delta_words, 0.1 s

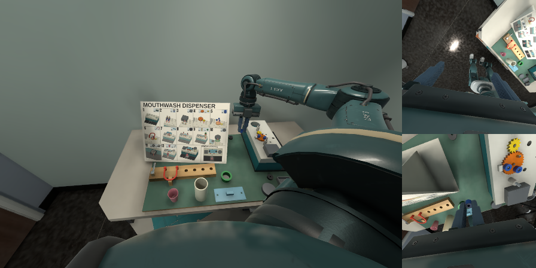R 194 408 487, -2 98 -21, 100 0 -7, 13. L -436 0 54, 0 100 0, 82 0 57, 110. Base. Head -35 42. Camera 620, 0 67 74, 100 0 0

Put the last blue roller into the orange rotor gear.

R right 44 down 8 away 19 tipaway 1 cw 8 close 13 L right 0 B500500500 E500500
